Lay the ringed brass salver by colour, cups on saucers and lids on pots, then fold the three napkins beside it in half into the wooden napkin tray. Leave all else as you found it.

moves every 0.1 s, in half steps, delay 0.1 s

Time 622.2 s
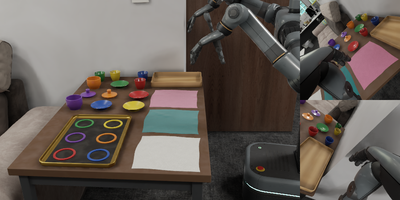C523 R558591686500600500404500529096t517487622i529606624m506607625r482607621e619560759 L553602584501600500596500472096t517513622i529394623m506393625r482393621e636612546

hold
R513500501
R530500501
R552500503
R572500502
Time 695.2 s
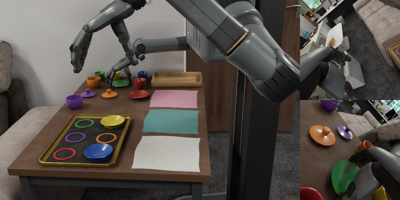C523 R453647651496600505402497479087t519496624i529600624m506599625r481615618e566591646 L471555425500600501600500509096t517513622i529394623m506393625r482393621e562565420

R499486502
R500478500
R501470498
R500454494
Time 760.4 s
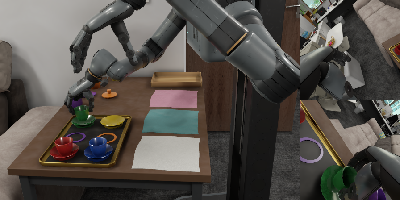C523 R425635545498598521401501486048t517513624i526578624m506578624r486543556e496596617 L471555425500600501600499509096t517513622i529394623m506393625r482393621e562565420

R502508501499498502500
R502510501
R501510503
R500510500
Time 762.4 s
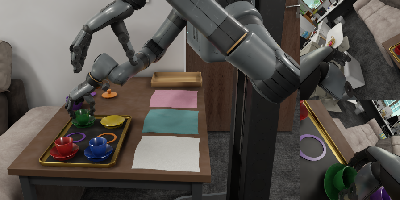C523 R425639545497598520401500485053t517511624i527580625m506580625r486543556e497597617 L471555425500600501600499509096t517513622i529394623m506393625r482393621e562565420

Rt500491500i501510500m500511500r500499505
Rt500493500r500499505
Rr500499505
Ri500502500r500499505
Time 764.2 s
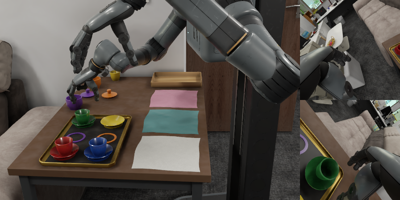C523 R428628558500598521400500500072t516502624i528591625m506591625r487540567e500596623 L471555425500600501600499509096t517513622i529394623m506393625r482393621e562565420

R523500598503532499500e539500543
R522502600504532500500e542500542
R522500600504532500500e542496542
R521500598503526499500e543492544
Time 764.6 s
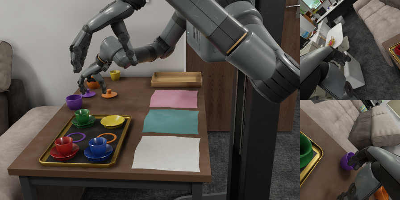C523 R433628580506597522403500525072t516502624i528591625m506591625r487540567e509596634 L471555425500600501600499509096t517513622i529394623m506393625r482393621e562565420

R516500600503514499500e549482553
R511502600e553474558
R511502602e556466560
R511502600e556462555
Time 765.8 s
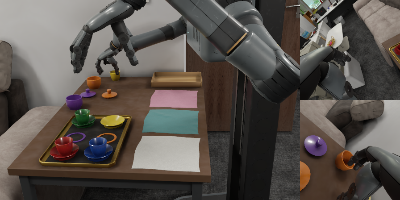C523 R441629646508597524406500534072t516502624i528591625m506591625r487540567e543575663 L471555425500600501600499509096t517513622i529394623m506393625r482393621e562565420

R509500602502498501500
R509502595
R509502585
R507506567e508478507
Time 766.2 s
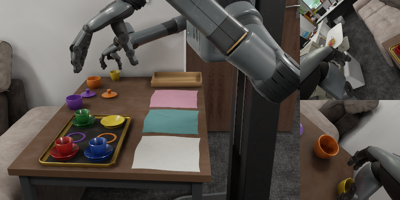C523 R443629668508597524406500533072t516502624i528591625m506591625r487540567e550568666 L471555425500600501600500509096t517513622i529394623m506393625r482393621e562565420

R505518543e503492503
R503524525e499506497
R501518509501500498500e499508497
R499506502
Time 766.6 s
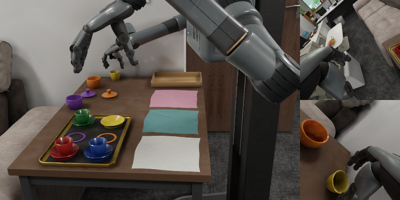C523 R444632679508597524406500534072t516502624i528591625m506591625r487540567e551567666 L471555425500600501600499509096t517513622i529394623m506393625r482393621e562565420

hold
hold
R500504500
R500512500
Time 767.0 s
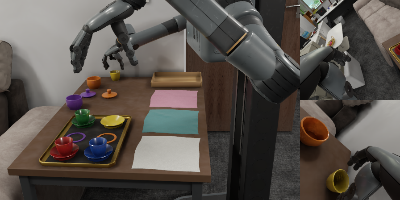C523 R444633679509597524406500533072t516502624i528591625m506591625r487540567e551567666 L471555425500600501600499509096t517513622i529394623m506393625r482393621e562565420

R500522500
R500526500
R499526502
R499522502
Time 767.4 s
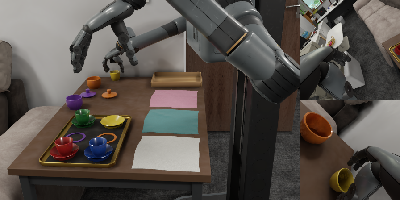C523 R444639679509597524406500533072t516502624i528591625m506591625r487540567e550570665 L471555425500600501600499509096t517513622i529394623m506393625r482393621e562565420

R500516500499498502500
R502512501
R502506501
R500502500
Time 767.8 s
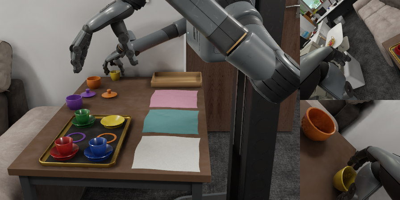C523 R444641679508597524405500533072t516502624i528591625m506591625r487540567e550571664 L471555425500600501600499509096t517513622i529394623m506393625r482393621e562565420

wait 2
Rt500502500i500497500m500497500
Rt500508500i499491500m500492500
Rt500511500i499488500m500488500
Rt500511500i499488500m500488500
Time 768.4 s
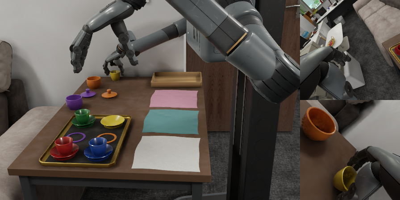C523 R444641679508597524405500533063t516506624i527585625m506586625r487540567e550572664 L471555425500600501600499509096t517513622i529394623m506393625r482393621e562565420

Rt500510500i499488500m500488500
Rt500499500i500499500m500495500
Rt501502500m500500499
Rt501508499i500499499m500500498r500500498
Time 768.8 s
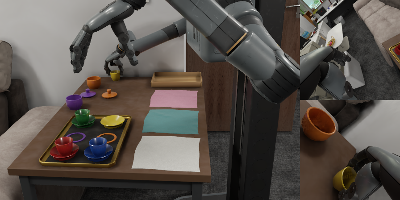C523 R444641679508597524405500532051t516510624i526577625m506577625r487540567e550572664 L471555425500600501600499509096t517513622i529394623m506393625r482393621e562565420

Rt501512499i500496500m500498499r500500497
Rm500496499
Rt500510499i499493499m500493499r500500497
Ri499492499r500500497
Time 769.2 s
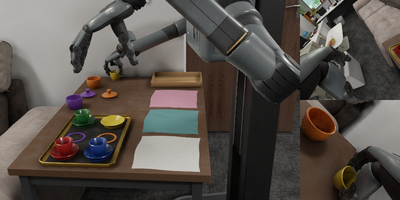C523 R444641679508597524405500533049t517513624i526578625m506578624r487540563e550572664 L471555425500600501600499509096t517513622i529394623m506393625r482393621e562565420

Rt500510499
Rt501511499r500500497
R500494500
R500488500
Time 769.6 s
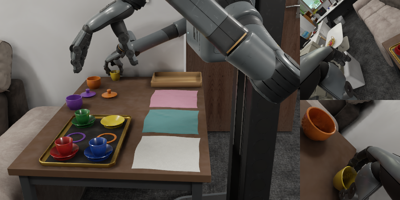C523 R444641679508597524405500533048t516512623i526577625m506577624r487540560e550572664 L471555425500600501600499509096t517513622i529394623m506393625r482393621e562565420

R500478500r500501497
R501470496
R501458485
R503450469
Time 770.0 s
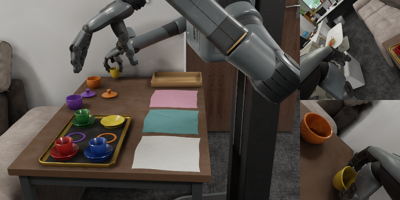C523 R444636679508597524405500533048t516512623i526577625m506577624r487541557e551569665 L470555425500600501600499509096t517513622i529394623m506393625r482393621e562565420

R504464444502496501500m500495499r500502499
R504486420e498500499
R504496412501496498500e493508497
R504498412501494498500e489514496
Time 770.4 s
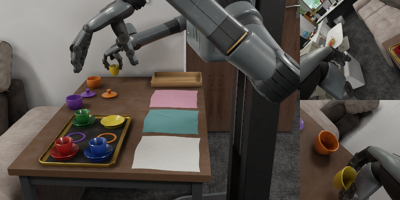C523 R445630665507596525405499531048t516512623i526577625m506577624r486543556e552568666 L471554425500600501600500509096t517513622i529394623m506393625r482393621e562565420

R506500410498494499500
R506498410498494499500
R504498410
R504498410500496500500
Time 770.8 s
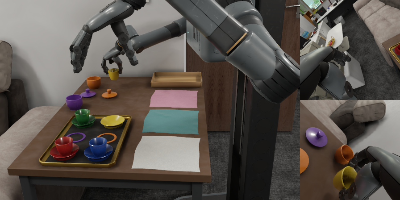C523 R446629645507596525404500526048t516512623i526577625m506577624r486543556e549572664 L471555425500600501600499509096t517513622i529394623m506393625r482393621e562565420

R504498410500494500500
R506498410500494500500e467526485
R505498412501494498500
R505498412498494499500
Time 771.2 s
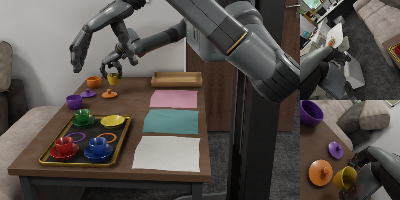C523 R447629625505596526403499523048t516512623i526577625m506577624r486543556e543578661 L471554425500600501600500509096t517513622i529394623m506393625r482393621e562565420

R504500410498494499500
R506500410498492499500
R506500410500490500500
R507502408500488500500
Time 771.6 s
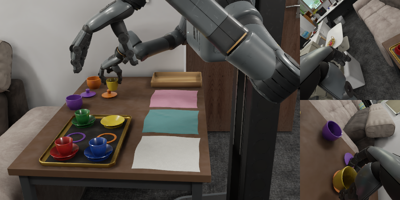C523 R449629606504596526402499517048t516512623i526577625m506577624r486543556e535586655 L470555425500600501600499509096t517513622i529394623m506393625r482393621e562565420

R507502408498486499500e458530465
R508502411498486499500e458526463
R507500413500488500500e459528457
R508502411501488498500
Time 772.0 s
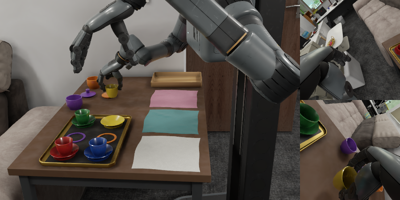C523 R450629586501596527400499507048t516512623i526577625m506577624r486543556e526594647 L471555425501600501600499509096t517513622i529394623m506393625r482393621e562565420

R508502411499488497500
R508502411498486499500
R508502411498486499500
R508502411500488500500
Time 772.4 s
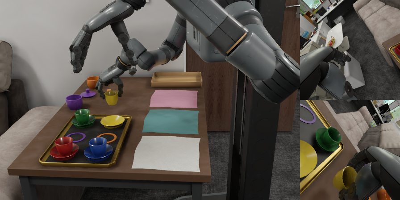C523 R452630566499596527400500497048t516512623i526577625m506577624r486543556e518600635 L471555425500600501600499509096t517513622i529394623m506393625r482393621e562565420

R508500411500488500500e462512441
R507500413498486499500e465508444
R507504426498488499500e475506452
R505510442498492499500
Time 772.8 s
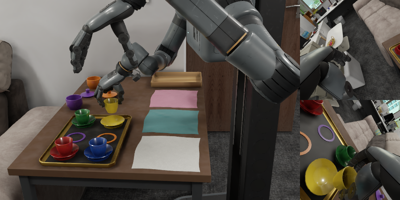C523 R454630547497596526401500488048t516512623i526577625m506577624r486543556e510603622 L470555425500600501600499509096t517513622i529394623m506393625r482393621e562565420

R501518468
R502526490500498500500
R501518498
R500506500
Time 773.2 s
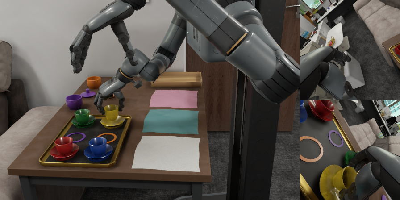C523 R454634541497596527401501485048t516512623i526577625m506577624r486543556e508604616 L471555425500600501600499509096t517513622i529394623m506393625r482393621e562565420

hold
hold
hold
R499504502
R500508500
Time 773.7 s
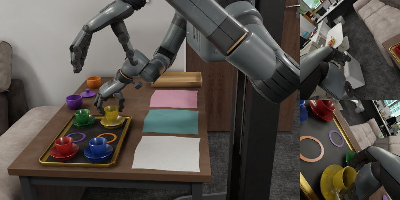C523 R454635541496596526401500485048t516512623i526577625m506577624r486543556e509604616 L471555425500600501600499509096t517513622i529394623m506393625r482393621e562565420

R500510500
R500510500
R502510501497500501500
R502510501
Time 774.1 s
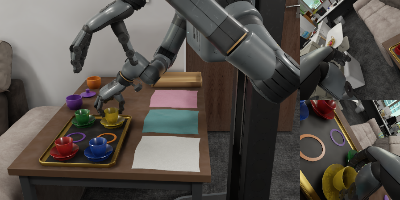C523 R454637541496596526401500485048t516512623i526577625m506577624r486543556e509604616 L471555425500600501600499509096t517513622i529394623m506393625r482393621e562565420

R500510500
R500510500
R501510498
R500500500
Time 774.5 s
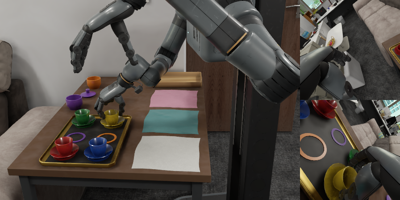C523 R454639541496597525401499485048t516512623i526577625m506577624r486543556e510604617 L471555425500600501600500509096t517513622i529394623m506393625r482393621e562565420

hold
hold
hold
hold
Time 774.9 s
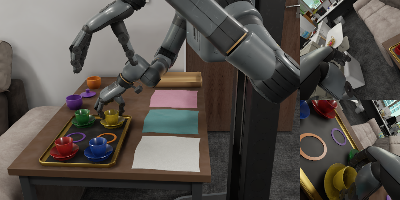C523 R454639541496597525401500485048t516512623i526577625m506577624r486543556e510604617 L471555425500600501600499509096t517513622i529394623m506393625r482393621e562565420

hold
Rt500509500i500496500m500496500
Rt500503500i500498500m500499500
Rt500499500i500501500m500501500
Rt500499500i500501500
Rt500498500i500502500m500502500
Rt500498500i500502500m500503500
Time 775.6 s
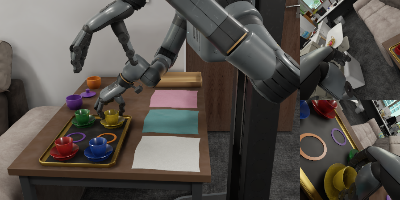C523 R454639541496597525401500485052t516510624i526579625m506579625r486543556e510604617 L471555425500600501600499509096t517513622i529394623m506393625r482393621e562565420

Rt500495500i501507500m500507500r500499502
Rt501490500i501512500m500512500r500498505
Rt501486500i502516500m500515500r500497506
Rt501486500i501513500m500515500r500498507
Rt500491500i501510500r500499505
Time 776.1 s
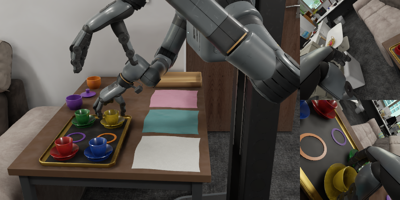C523 R454639541496597525401500485073t517501624i528591625m506590625r487541560e510604617 L471555425500600501600499509096t517513622i529394623m506393625r482393621e562565420

Rr500500504
Rm500502500
hold
Rr500500501
hold
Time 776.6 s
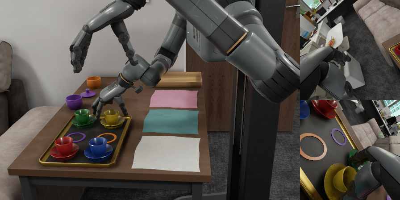C523 R454639541496597525401500485092t517492623i529601625m506601625r487540566e510604617 L471555425500600501600499509096t517513622i529394623m506393625r482393621e562565420

R502498501
R502486501
R499472502
R491452507500498500500
R480442520498498499500
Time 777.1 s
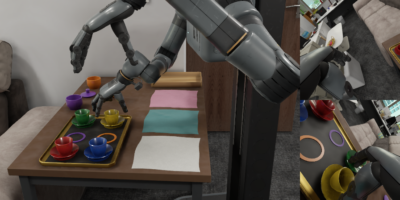C523 R454634541496597525401500485092t517492623i529601625m506601625r487540567e510604617 L471555425500600501600499509096t517513622i529394623m506393625r482393621e562565420

R460458545494496500500
R442482564490496498500
R432496573488494498500e503476561
R429498576490494498500e503472561
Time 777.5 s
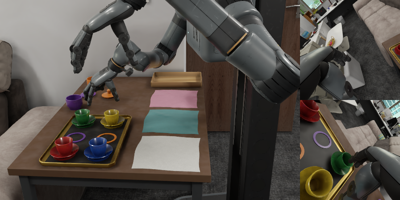C523 R444627551497598520402500482092t517492623i529601625m506601625r487540567e509602623 L471555425500600501600500509096t517513622i529394623m506393625r482393621e562565420

R429498576490494498500e505472553
R431498574488494498500e506474547
R431500576488496498500e503474542
R429500576489496500500e499474536
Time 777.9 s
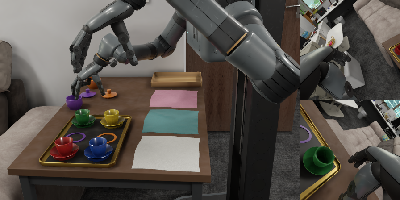C523 R428627567498599511403501477092t517492623i529601625m506601625r487540567e509596635 L471555425500600501600500509096t517513622i529394623m506393625r482393621e562565420

R429498574489494500500
R432498573490494498500
R442500564490496498500
R453504551492496499500
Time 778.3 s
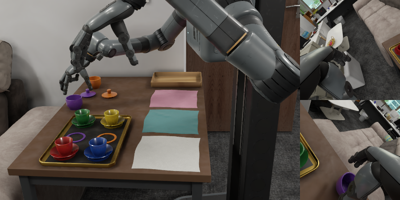C523 R413627583500600503404501474092t517492623i529601625m506601625r487540567e508590642 L471555425500600501600500509096t517513622i529394623m506393625r482393621e562565420

R472516530496498500500
R489526513
R499522502
hold
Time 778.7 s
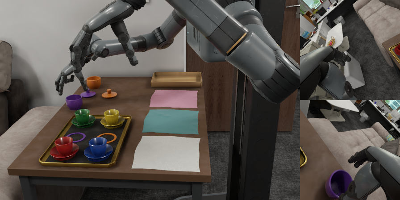C523 R408631588500600500404500472092t517492623i529601625m506601625r487540567e507588643 L470555425500600501600500509096t517513622i529394623m506393625r482393621e562565420

R500500500
hold
R500500500
R500504500
R500512500
R500518500
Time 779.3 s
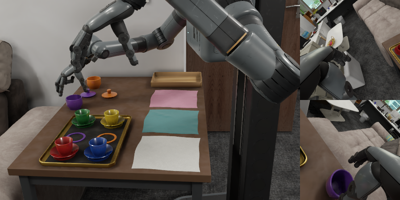C523 R408632588500600500404500472092t517492623i529601625m506601625r487540567e507589643 L471555425500600501600499509096t517513622i529394623m506393625r482393621e562565420

R501522503
R501524503
R500526500
R500524500
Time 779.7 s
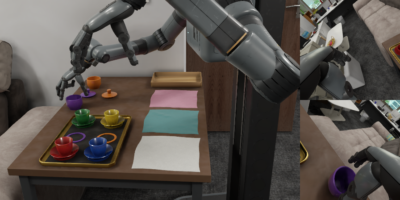C523 R408637588500600500404500472092t517492623i529601625m506601625r487540567e508590642 L471555425500600501600499509096t517513622i529394623m506393625r482393621e562565420

R502518501498502499500
R502514501
R499510502500500500500
hold
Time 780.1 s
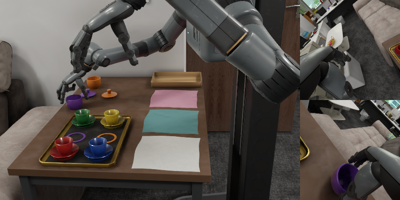C523 R408641589500600500404500473092t517492623i529601625m506601625r487540567e509591641 L471555425500600501600499509096t517513622i529394623m506393625r482393621e562565420

R500500500
hold
R500500500
Rt500503500i500498500m500498500
Rt500509500i499493500m500492500
Rt500512500i499490500m500489500
Rt500511500i499491499m500488500
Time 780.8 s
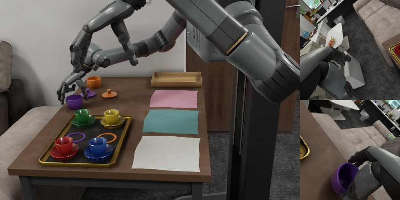C523 R408641589500600500404500473086t517496624i528598625m506598625r487540567e509591641 L471555425500600501600499509096t517513622i529394623m506393625r482393621e562565420

Rt500511500i499491500m500488500
Rt500512500i499490500m500488500
Rt500501500i500501500m500500499
Rt500506500i500500499m500499499r500500499
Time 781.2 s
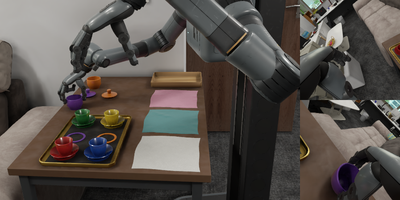C523 R408641589500600500404500473066t517505624i527587625m506587625r487540567e509591641 L471555425500600501600499509096t517513622i529394623m506393625r482393621e562565420

Rt500512500i500498500m500497499r500500497
Rt501514500i500495500m500494500
Rr500500497
Ri500494500m500492499r500500497
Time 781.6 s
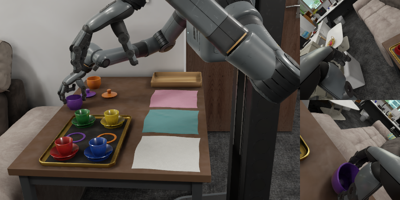C523 R408641589500600500404500473065t517507624i527588625m506588625r487540564e509591641 L471555425500600501600499509096t517513622i529394623m506393625r482393621e562565420

Rr500500497
Rr500500497
hold
Rr500500497
R500494500
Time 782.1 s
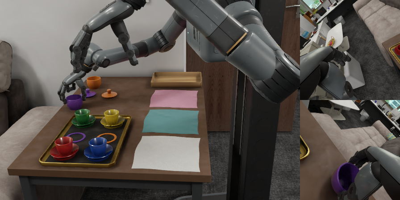C523 R408641589500600500404500473065t517507624i527588625m506588625r487540560e509591641 L470555425500600501600499509096t517513622i529394623m506393625r482393621e562565420

R500488500
R500480500r500501498
R502470501
R503448499
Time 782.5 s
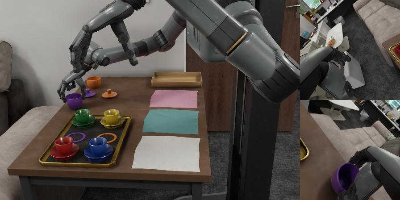C523 R408639589500600500404500473065t517507624i527588625m506588625r487541558e509591641 L470555425500600501600499509096t517513622i529394623m506393625r482393621e562565420

R502430494t500513499r500502499
R504432484500498500500
R507448471
R509466452500494500500
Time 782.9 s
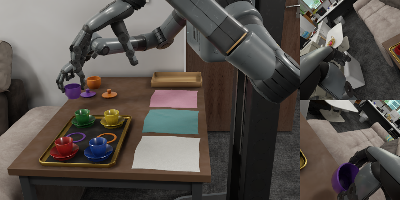C523 R408627587500600500404500472065t517507624i527588625m506588624r486543556e507588643 L471555425500600501600499509096t517513622i529394623m506393625r482393621e562565420

R513484437500492500500
R516494425500492500500
R517498421500490500500
R517498421500490500500e477506470
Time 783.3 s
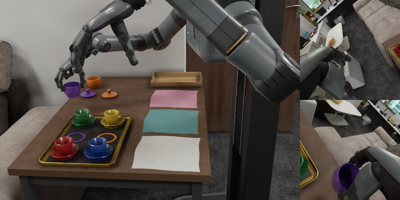C523 R411622574500600500405500468065t517507623i527588625m506588624r486543556e503589639 L470555425500600501600499509096t517513622i529394623m506393625r482393621e562565420

R518500419500492500500e476506467
R517500421500492500500
R517500421498490499500
R518500419498490499500
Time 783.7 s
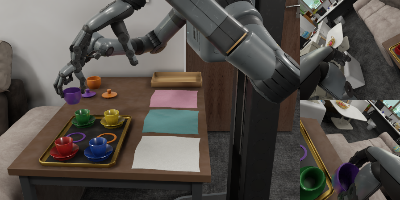C523 R415622557500600500408500461065t517507623i527588625m506588624r486543556e498591631 L471555425500600501600499509096t517513622i529394623m506393625r482393621e562565420

R517500421500490500500
R517498421500492500500
R518500419500492500500
R518498419499490502500
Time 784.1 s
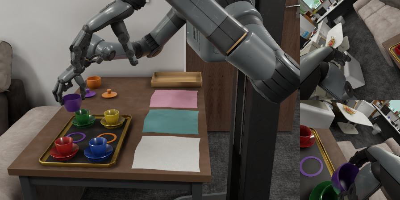C523 R419622539500600500411500455065t517507623i527588625m506588624r486543556e493592621 L470555425500600501600499509096t517513622i529394623m506393625r482393621e562565420

R517500421499490502500
R515508431500492500500
R514518441498494499500
R510534463498496499500
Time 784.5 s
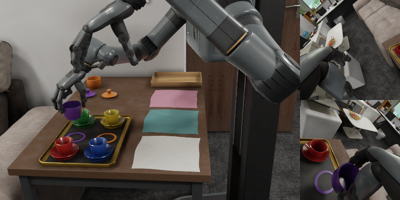C523 R422623522500600500414500449065t517507623i527588625m506588624r486543556e490593610 L471555425500600501600499509096t517513622i529394623m506393625r482393621e562565420

R504542484
R501542498
R499534502
R499518502
